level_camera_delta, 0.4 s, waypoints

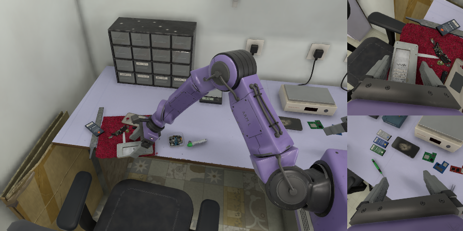R 580 601 614, -29 82 49, 86 0 51, 94. L -154 731 632, -63 77 -10, -16 0 99, 83. Camera 756, 0 67 74, 100 0 0

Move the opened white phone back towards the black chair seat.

R500500500 L500484500
